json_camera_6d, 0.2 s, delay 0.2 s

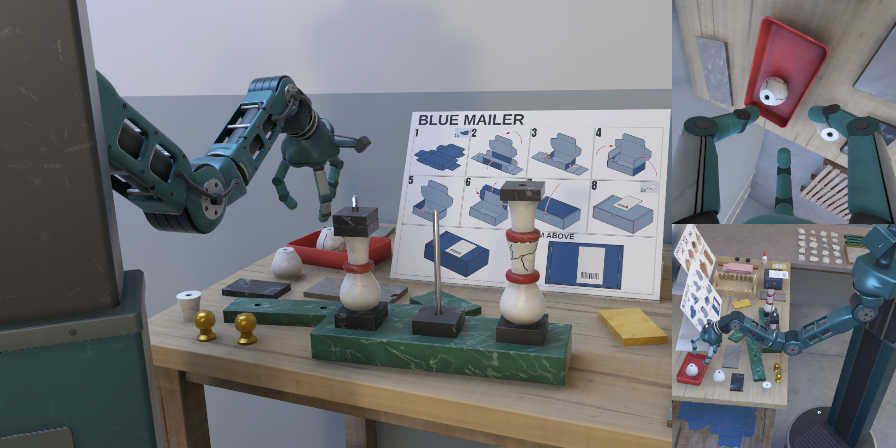R -37 -38 1358, 6 82 57, -64 47 -61, 66, tips 0 -41 152, 35 20 152, -35 20 153. Base. Camera 428, -6 -97 -25
{"arm": {"position": [-0.037, -0.038, 1.358], "rotation": [0.770, 0.319, -0.553, -0.635, 0.471, -0.612], "gripper": 0.066, "thumb": [0.000, -0.041, 0.152], "index": [0.035, 0.020, 0.152], "middle": [-0.035, 0.020, 0.153]}, "base": [0.000, 0.000, 0.000]}

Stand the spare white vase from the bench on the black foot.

{"arm": {"position": [-0.072, 0.007, 1.297], "rotation": [0.801, 0.436, -0.409, -0.588, 0.451, -0.671], "gripper": 0.066, "thumb": [0.000, -0.041, 0.152], "index": [0.036, 0.021, 0.152], "middle": [-0.035, 0.021, 0.153]}, "base": [0.000, 0.000, 0.000]}
